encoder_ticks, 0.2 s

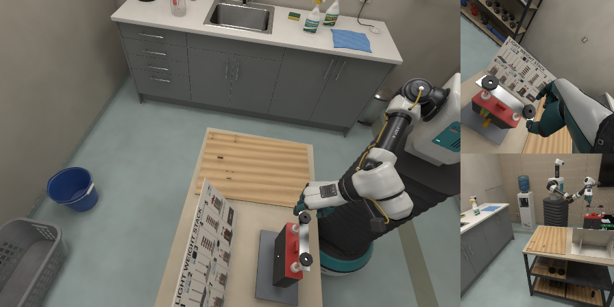R joints 59 -2 76 -36 -111 42, 587 -305 396, 0 0 -100, 49 -87 0, 32, tips 15 14 124, 15 79 125, 7 43 74, -10 40 66, -22 39 59. Torso joints 410. Base. Camera 971 -377 1048, -53 -29 -80, -56 83 7
2720,2028,2918,1639,783,2521,32,15,14,124,15,79,125,7,43,74,-10,40,66,-22,39,59,410,0,0,2048

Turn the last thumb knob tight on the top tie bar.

2709,2024,2950,1632,781,2516,32,15,14,124,15,79,125,7,44,73,-10,40,66,-21,39,59,410,0,0,2048
